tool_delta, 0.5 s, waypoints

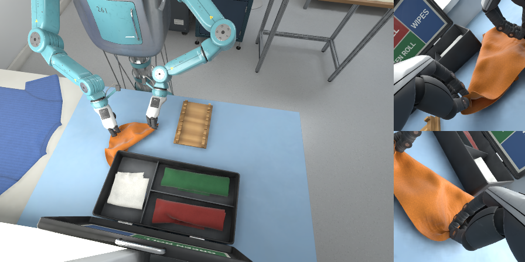R -333 808 423, 0 100 1, 34 1 -94, 0, tips 15 44 122, 22 51 124, 4 54 124. L -164 790 446, -4 98 -21, 20 21 96, 0, tips 15 -44 122, 22 -56 125, 4 -55 124. Base. Camera 1683, 3 89 46, 100 -3 0

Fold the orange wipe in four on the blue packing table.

R500498494t502512495i499493496m500497499 L500500500t502488495i499511496m500503499 B500500500
